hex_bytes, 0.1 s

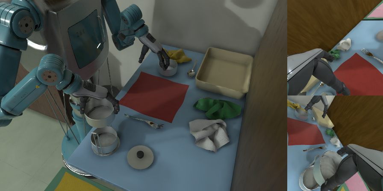R -154 571 516, 0 100 0, 100 0 9, 96, tips 14 -11 123, 21 104 124, 4 103 125. L 39 578 794, 0 100 0, -91 0 41, 96, tips 15 12 123, 21 -106 124, 4 -106 125. Base. Camera 1582, 0 70 72, 100 0 0

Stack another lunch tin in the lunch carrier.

7FD7F781C7F47F18001F2800800800800800800800800800800800800800800800000800800800800800800800800800800800800
